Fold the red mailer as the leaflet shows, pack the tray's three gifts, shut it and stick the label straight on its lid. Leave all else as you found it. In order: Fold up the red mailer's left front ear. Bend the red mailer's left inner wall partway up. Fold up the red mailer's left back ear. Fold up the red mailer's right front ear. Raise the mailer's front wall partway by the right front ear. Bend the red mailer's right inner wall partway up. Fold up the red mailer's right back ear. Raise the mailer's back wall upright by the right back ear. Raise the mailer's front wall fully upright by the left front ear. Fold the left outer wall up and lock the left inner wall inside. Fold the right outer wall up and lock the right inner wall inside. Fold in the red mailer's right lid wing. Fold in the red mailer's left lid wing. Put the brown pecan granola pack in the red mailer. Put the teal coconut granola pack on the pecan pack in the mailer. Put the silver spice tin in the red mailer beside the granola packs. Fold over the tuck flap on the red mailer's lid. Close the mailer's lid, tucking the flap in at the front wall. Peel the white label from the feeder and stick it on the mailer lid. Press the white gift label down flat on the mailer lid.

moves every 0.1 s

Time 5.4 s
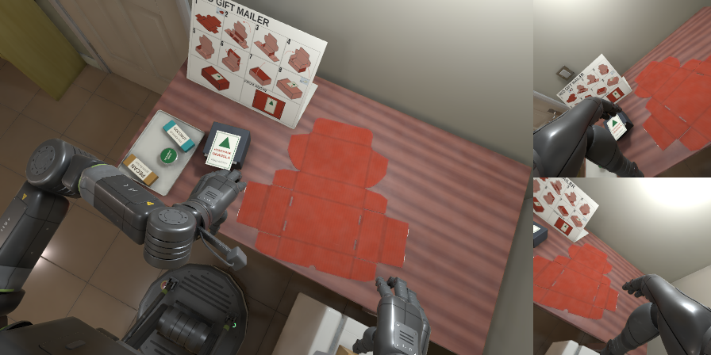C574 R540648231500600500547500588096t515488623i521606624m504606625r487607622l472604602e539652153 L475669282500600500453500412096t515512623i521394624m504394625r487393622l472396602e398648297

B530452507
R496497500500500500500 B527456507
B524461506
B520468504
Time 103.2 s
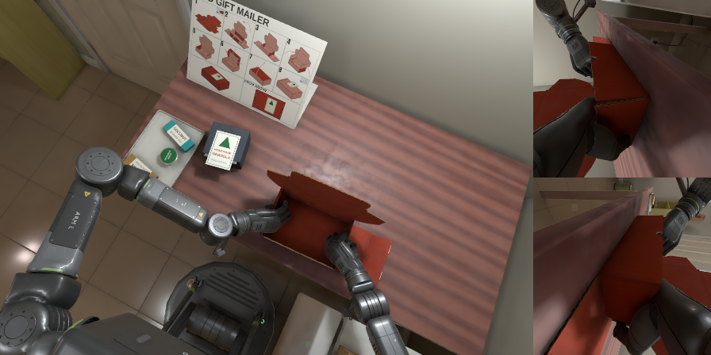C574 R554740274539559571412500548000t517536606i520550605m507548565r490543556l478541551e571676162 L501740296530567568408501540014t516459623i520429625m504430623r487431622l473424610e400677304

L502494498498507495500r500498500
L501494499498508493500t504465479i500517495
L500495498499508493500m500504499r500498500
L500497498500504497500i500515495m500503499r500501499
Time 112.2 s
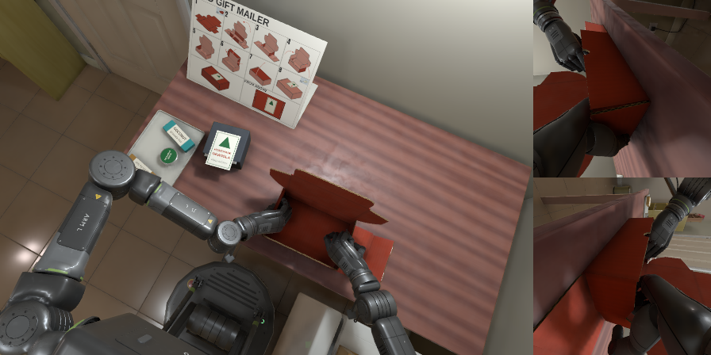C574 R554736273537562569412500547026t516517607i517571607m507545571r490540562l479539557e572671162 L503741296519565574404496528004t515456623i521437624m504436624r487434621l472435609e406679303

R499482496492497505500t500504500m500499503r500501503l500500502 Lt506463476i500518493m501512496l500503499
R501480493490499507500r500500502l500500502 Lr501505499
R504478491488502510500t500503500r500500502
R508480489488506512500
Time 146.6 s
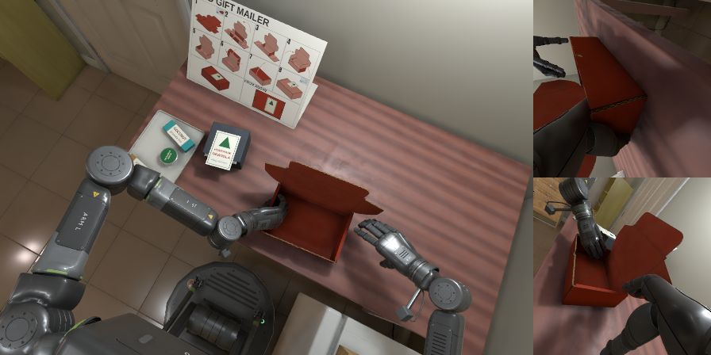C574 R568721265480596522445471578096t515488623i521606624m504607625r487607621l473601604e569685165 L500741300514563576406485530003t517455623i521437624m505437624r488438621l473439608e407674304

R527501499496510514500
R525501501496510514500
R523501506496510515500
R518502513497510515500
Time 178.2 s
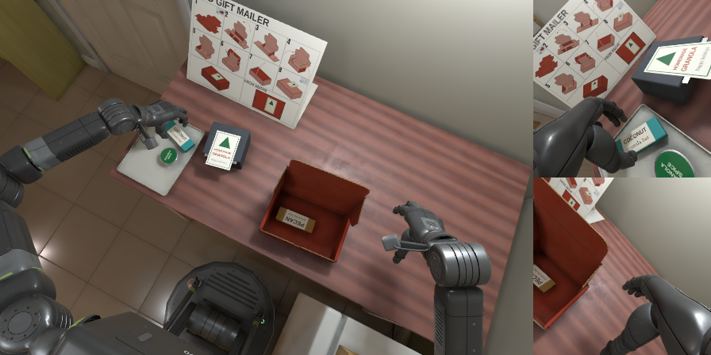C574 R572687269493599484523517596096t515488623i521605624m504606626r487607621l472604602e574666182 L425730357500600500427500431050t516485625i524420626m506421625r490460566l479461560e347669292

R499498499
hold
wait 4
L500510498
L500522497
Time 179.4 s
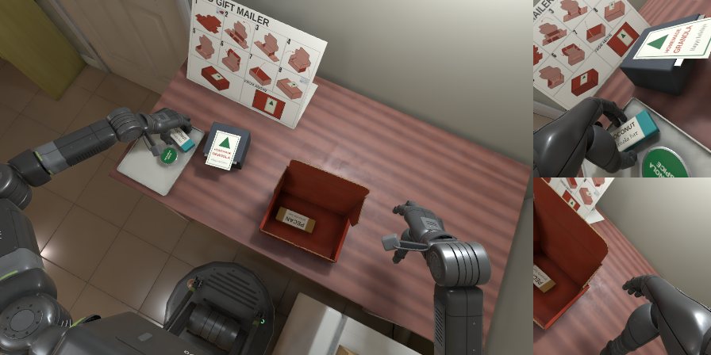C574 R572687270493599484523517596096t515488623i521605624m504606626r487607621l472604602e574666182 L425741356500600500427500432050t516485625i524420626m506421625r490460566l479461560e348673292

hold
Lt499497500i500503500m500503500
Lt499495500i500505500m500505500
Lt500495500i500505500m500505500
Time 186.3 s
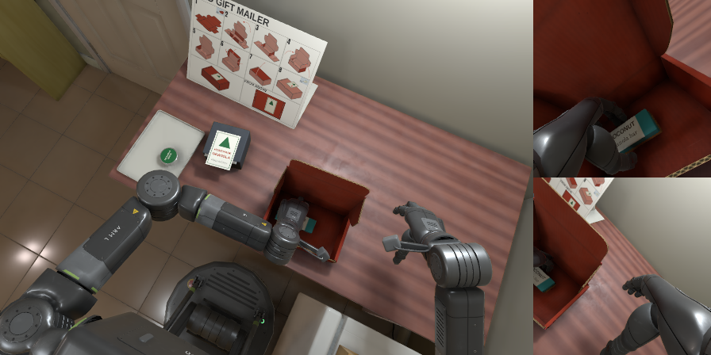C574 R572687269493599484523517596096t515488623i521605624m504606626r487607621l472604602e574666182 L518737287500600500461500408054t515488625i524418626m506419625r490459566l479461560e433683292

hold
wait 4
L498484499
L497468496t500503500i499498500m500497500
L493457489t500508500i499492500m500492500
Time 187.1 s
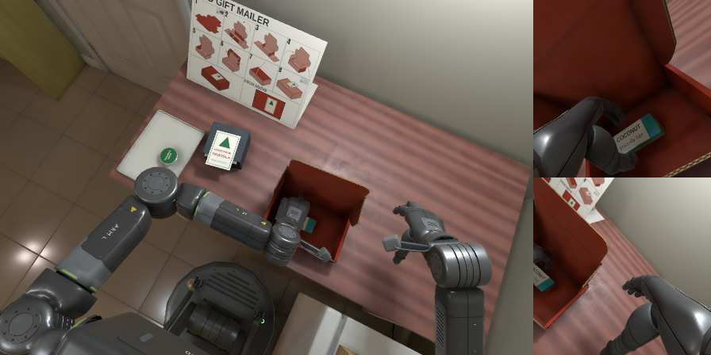C574 R572687269493599484523517596096t515488623i521605624m504606626r487607621l472604602e574666182 L518731286500600500461500408055t515488625i524418626m506418625r490459566l479461560e433680292

L487457480500501500500e501481506
L475464474500503500500e494484508
L463476475500504501500
L453486491500504500500
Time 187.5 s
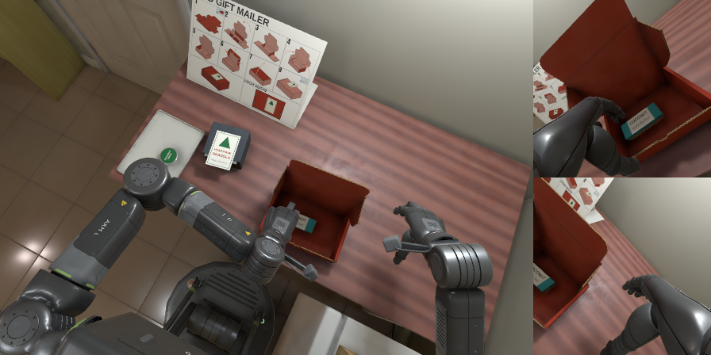C574 R572687269493599484523517596096t515488623i521605624m504606626r487607621l472604602e574666182 L506716276500600500457501410070t515496625i523411626m506411625r490459566l479461560e430674296

L447494509500504500500
L444498520499503501500e444498520
L445499522499503501500e440495517
L448498524500504500500
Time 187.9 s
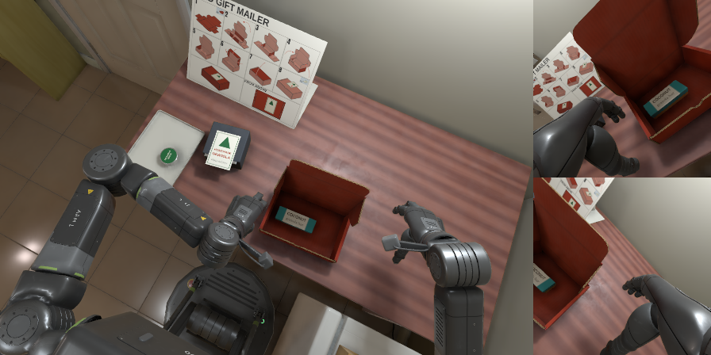C574 R572687269493599484523517596096t515488623i521605624m504606626r487607621l472604602e574666182 L484715285500600500453500412070t515496625i523411626m506411625r490459566l479461560e408674304

L450498527500504500500
L453498532500504501500
L455499536500503501500
L457499538500503500500e438490490
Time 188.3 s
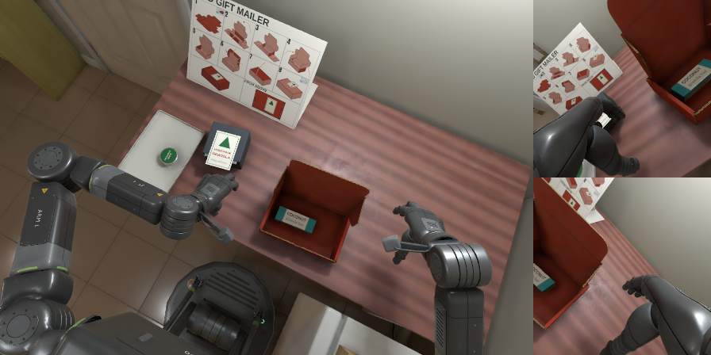C574 R572687269493599484523517596096t515488623i521605624m504606626r487607621l472604602e574666182 L465714299500600500448500415070t515496625i523411626m506411625r490459566l479461560e380672305

L457499539500504500500e438486486
L457498539500504500500
L457499539500503500500
L458499538500503500500
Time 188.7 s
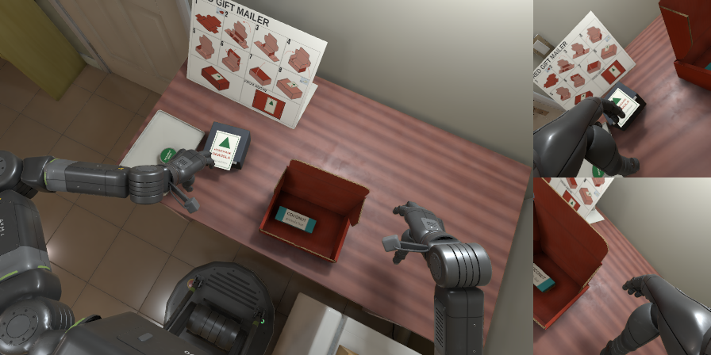C574 R572687269493599484523517596096t515488623i521605624m504606626r487607621l472604602e574666182 L447714315500600500443500418070t515496625i523411626m506411625r490459566l479461560e356667298

L457499538500503500500
L456501537500504500500
L456506535500504500500
L458517531
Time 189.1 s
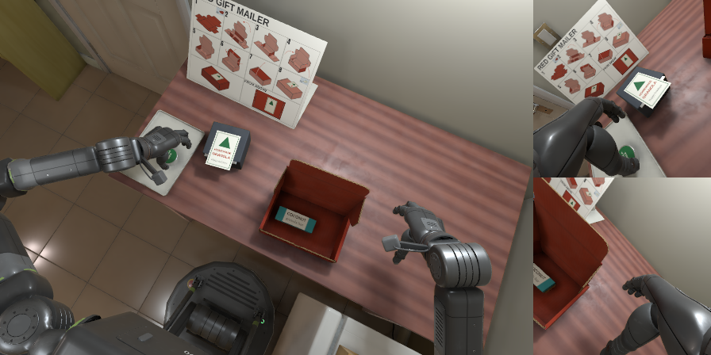C574 R572687269493599484523517596096t515488623i521605624m504606626r487607621l472604602e574666182 L430716331500600500439500421070t515496625i523411626m506411625r490459566l479461560e341665288

L463528525501501500500
L471533517e487500488
L479530509
L489518504
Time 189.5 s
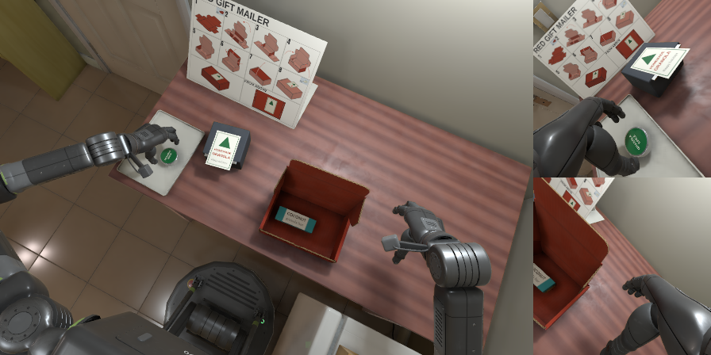C574 R571687269493599484523517596096t515488623i521605624m504606626r487607621l472604602e574666182 L419728338500600500439500421070t515496625i523411626m506411625r490459566l479461560e335665283

hold
hold
hold
hold
hold
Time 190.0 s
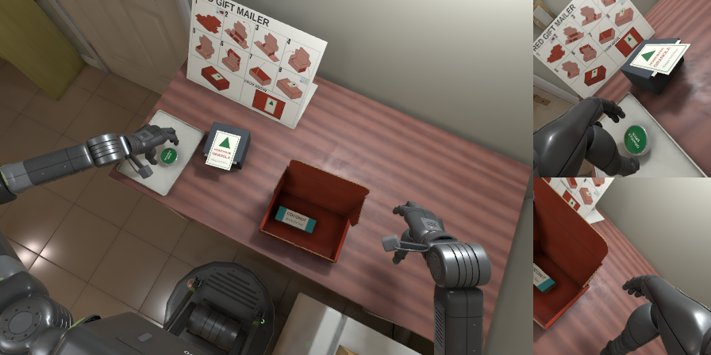C574 R572687269493599484523517596096t515488623i521605624m504606626r487607621l472604602e574666182 L418730338500600500439500421070t515496625i523411626m506411625r490459566l479461560e335665283

L501499499
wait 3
L500499499
hold
L500500499
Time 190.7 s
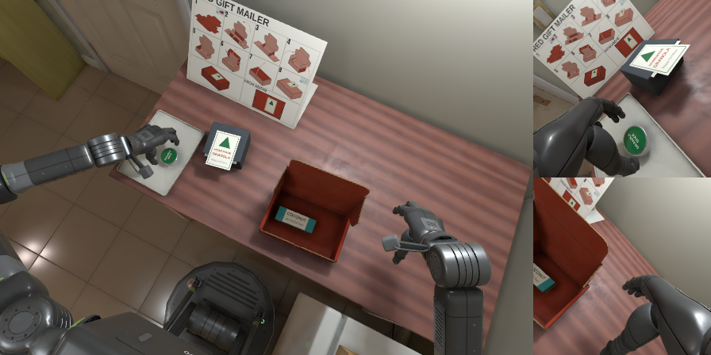C574 R572687269493599484523517596096t515488623i521605624m504606626r487607621l472604602e574666182 L419730338500600500439500421070t515496625i523411626m506411625r490459566l479461560e335665283

L500509499
L500521500
L500526500
L499524499
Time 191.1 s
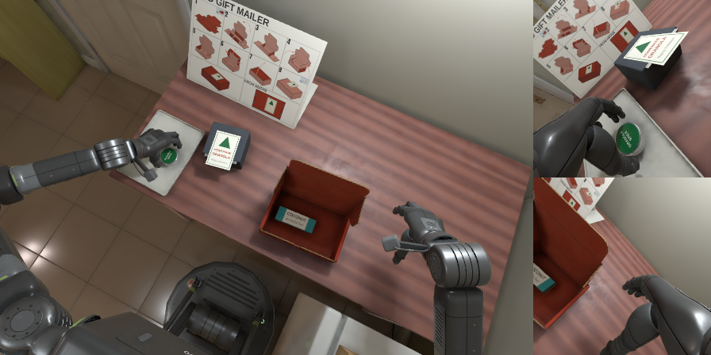C574 R572687269493599484523517596096t515488623i521605624m504606626r487607621l472604602e574666182 L419738338500600500439500421070t515496625i523411626m506411625r490459566l479461560e336668284

L499515499
hold
hold
Lt500498500m500502500
Lt500496500i500502500m500505500
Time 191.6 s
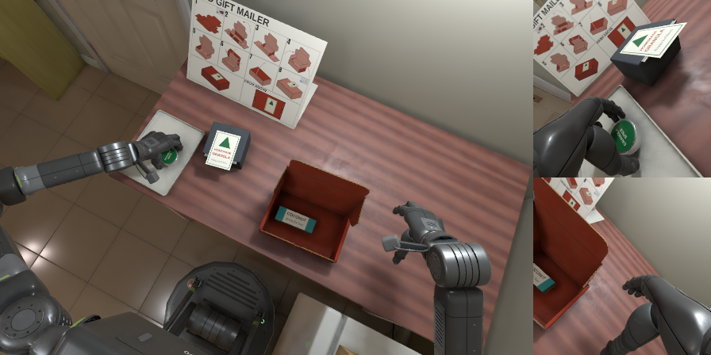C574 R572687269493599484523517596096t515488623i521605624m504606626r487607621l472604602e574666182 L419741338500600500439500421068t515495625i523411626m506412625r490459566l479461560e337669284

Lm500505500
Lt500496500m500505500
Lt500496500i500502500m500505500
Lt500496500m500505500
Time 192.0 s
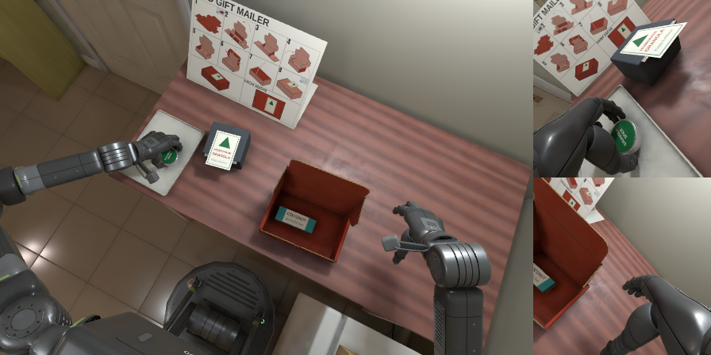C574 R572687269493599484523517596096t515488623i521605624m504606626r487607621l472604602e574666182 L419741338500600500439500421059t515490625i523413626m506419625r490459566l479461560e337669284

Lt500496500i500502500m500505500
Lt500496500i500502500m500502500
Lt500501500i500502500m500500499
Li500503500
hold
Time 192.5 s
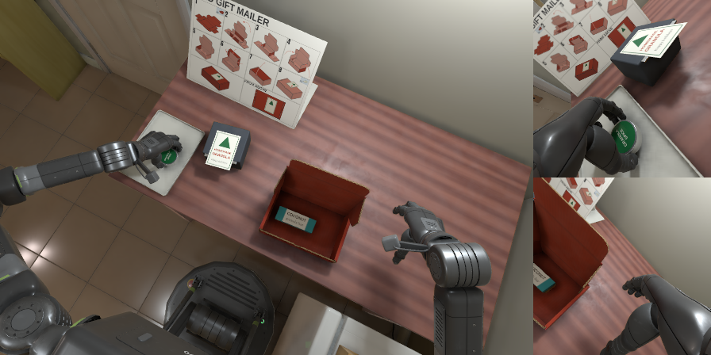C574 R572687269493599484523517596096t515488623i521605624m504606626r487607621l472604602e574666182 L419741338500600500439500421056t515490625i523417626m506420625r490459566l479461560e337669284

Li501503500
Li501503500m500500501
Li500504500
Li500505499
Li500506500
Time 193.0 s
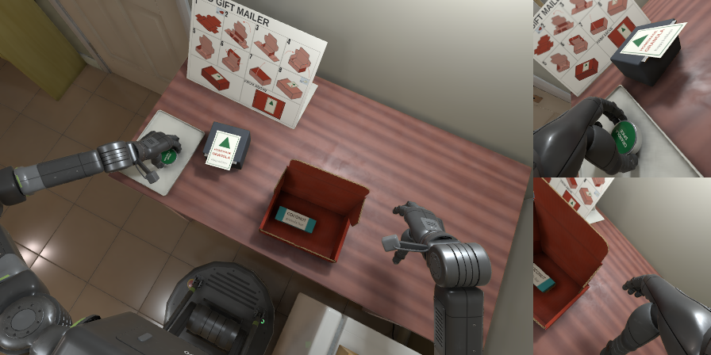C574 R572687269493599484523517596096t515488623i521605624m504606626r487607621l472604602e574666182 L419741338500600500439500421054t515490625i524422625m506420626r490459566l479461560e337669284

Lt500498500i500501500m500502500
Lt501492500i499502500m500504499r500500499l500500499
Lt501486499i499504499m500506498r500500497l501500497
Lt501486499i499506499m500506499
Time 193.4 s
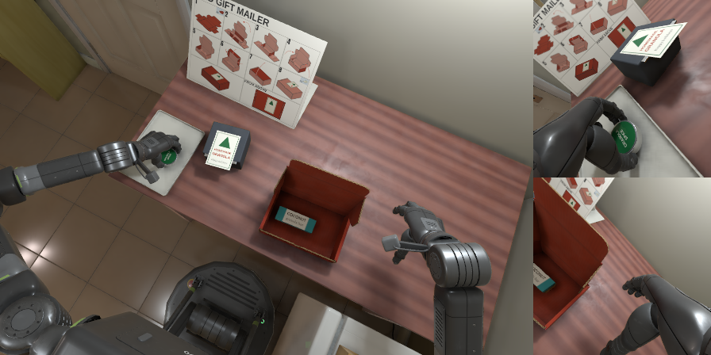C574 R572687269493599484523517596096t515488623i521605624m504606626r487607621l472604602e574666182 L419741338500600500439500421051t515488625i524422626m506422625r490459564l479461558e337669284

Lt501486499i500508499m500507499r500500497l501499497
Lr500500497l501499497
hold
Lt500486498r500500497l500500498
hold
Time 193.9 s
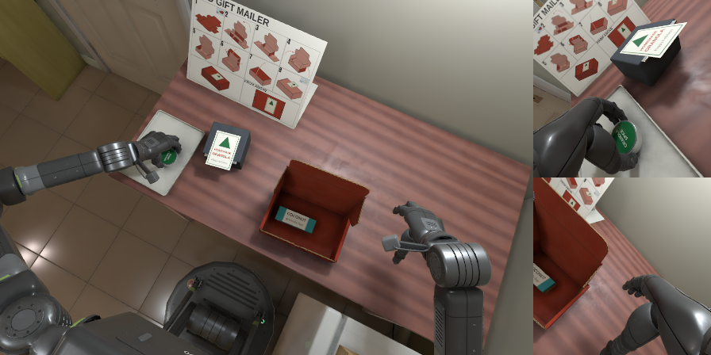C574 R572687269493599484523517596096t515488623i521605624m504606626r487607621l472604602e574666182 L419741338500600500439500421051t515488625i524423626m507422625r490459560l479460555e337669284

Li499507499r500499497l500500498
hold
L500494499
L500480499t501486499r499499499l500499499
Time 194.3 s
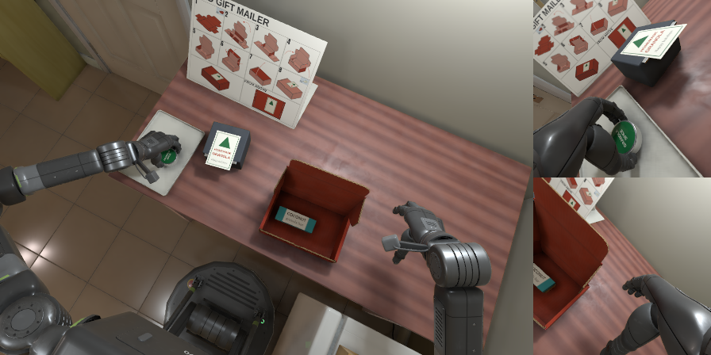C574 R572687269493599484523517596096t515488623i521605624m504606626r487607621l472604602e574666182 L419740338500600500439500421051t514488624i524423626m507422625r490459557l479460552e337669284

L503466498
L511455495
L519452490
L527454484500501500500r500499499l500499499
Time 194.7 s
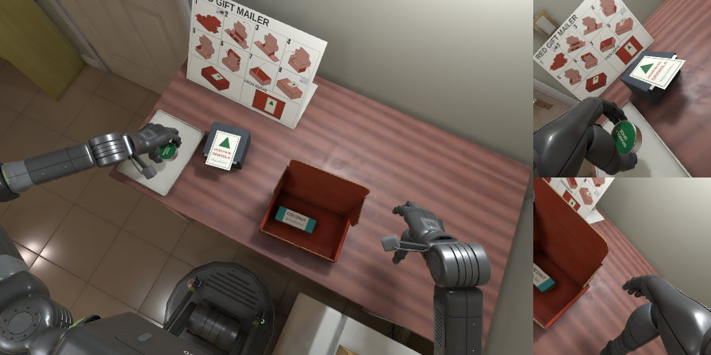C574 R571687269493599484523517596096t515488623i521605624m504606626r487607621l472604602e574666182 L424722335500600501439500421051t515488624i524423626m507422625r490458557l478459552e336665284

L532465478499502500500e514492514
L537480471499503500500
L540491466500503500500
L541497462500503500500
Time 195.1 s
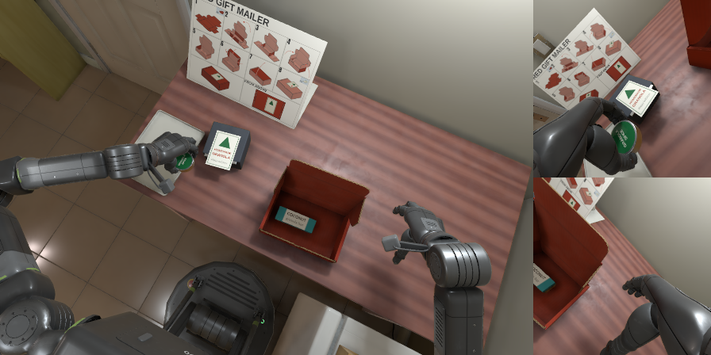C574 R572687269493599484523517596096t515488623i521605624m504606626r487607621l472604602e574666182 L440714323500600500436500424051t515488624i524423626m507422625r490457556l478458551e344664291

L541499462500503500500
L541500462500503500500
L540500462500503500500
L539500462500504500500e544507518
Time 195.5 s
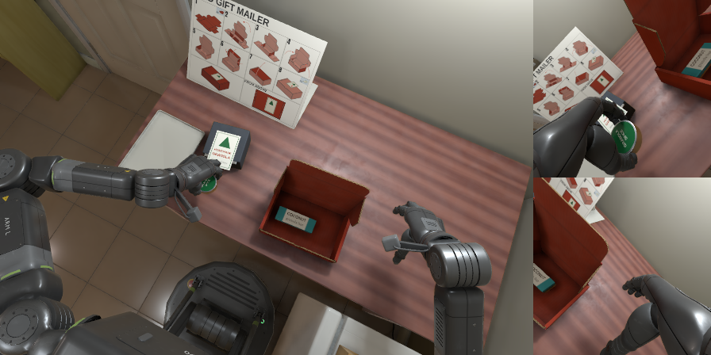C574 R572687269493599484523517596096t515488623i521605624m504606626r487607621l472604602e574666182 L455714309500600500433500426051t515488624i524423626m507422625r490457556l478458551e359668299

L539500461500504500500e545505517
L539500461500503499500e550506514
L540500462500503499500e553507511
L542500465500503500500
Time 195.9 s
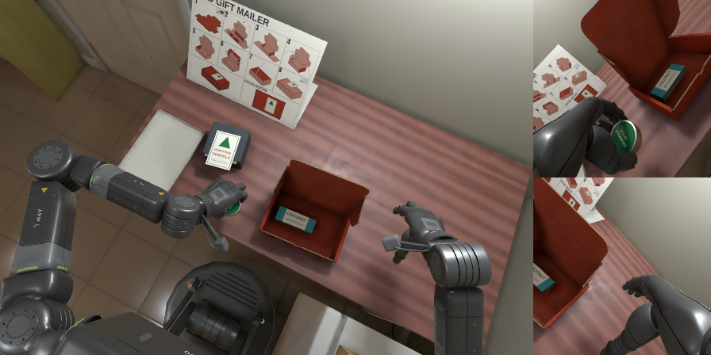C574 R572687269493599484523517596096t515488623i521605624m504606626r487607621l472604602e574666182 L472715293500600500429500429051t515488624i524423626m507422625r490457556l478458551e380671305

L544501469500503500500t502486499
L547502473500504500500
L548501477500504500500e556502495
L549500479500503499500e553501492
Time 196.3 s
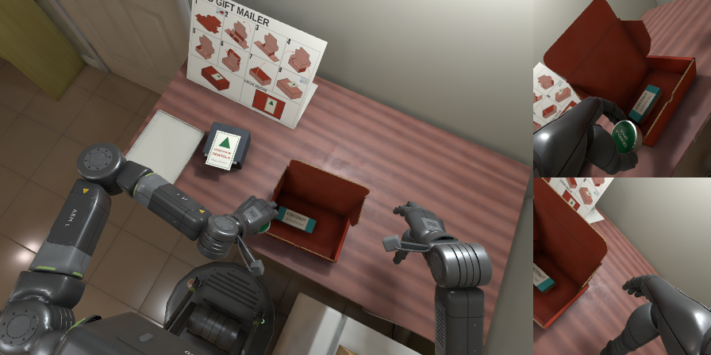C574 R572687269493599484523517596096t515488623i521605624m504606626r487607621l472604602e574666182 L495716280499600500425500433051t515488625i524423626m507422625r490457556l478458551e405673305

L549500480500503499500e552500488
L550502479500503499500e551501484
L550501479500503499500e550500481
L549501479500503499500e546500479
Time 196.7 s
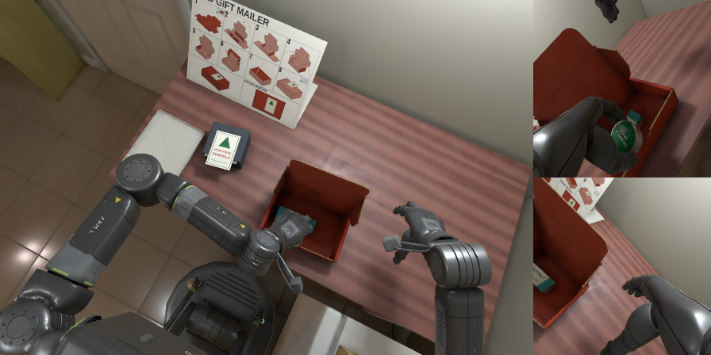C574 R572687269493599484523517596096t515488623i521605624m504606626r487607621l472604602e574666182 L516717271500600500423500437051t515488625i524423626m507422625r490457556l478458551e426673298

L549502483500503500500
L549502491500503499500
L544507504500503499500
L533516521
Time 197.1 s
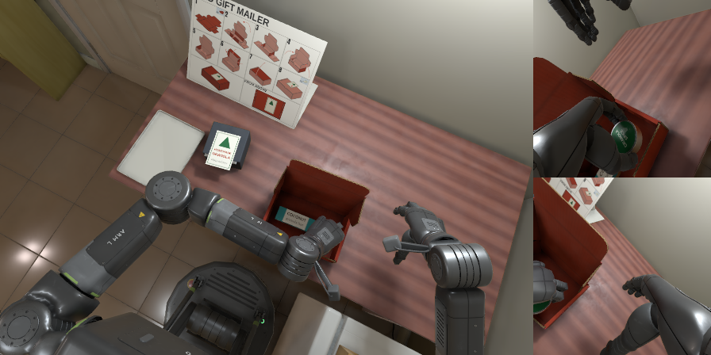C574 R572687269493599484523517596096t515488623i521605624m504606626r487607621l472604602e574666182 L536720269499600500420499440051t515488625i524423626m507422625r490457556l478458551e442674288

L520527529
L508540521e502517493
L501545508e500520493
L498540502
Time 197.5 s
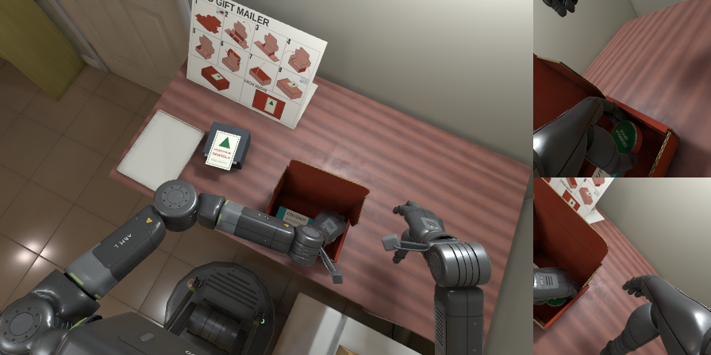C574 R572687269493599484523517596096t515488623i521605624m504606626r487607621l472604602e574666182 L540736276499600500420499440051t515488625i524423626m507422625r490457556l478458551e444680285

L498526500t500491499i499504499m500504499
L498512500t500499500i500501500m500501500
L498503500t500501500i500499500m500499500
Lt500501500i500498500m500498500
Lt500501500i500498500m500498500
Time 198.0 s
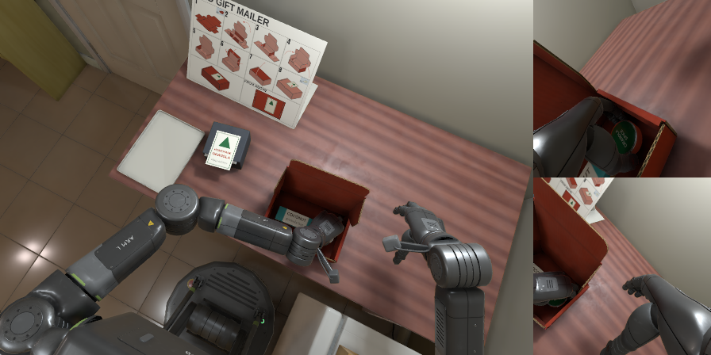C574 R572687269493599484523517596096t515488623i521605624m504606626r487607621l472604602e574666182 L540741276500600500420500440054t515490625i524422626m507421626r490457556l478458551e444684284

Lt500502500i500497500m500497500
Lt500506500i500490500m500492500r500501502l500501502
Lt500507500i500486500m500490500r500501504l500501503
Lt500504500i500488499r500503505l501503504
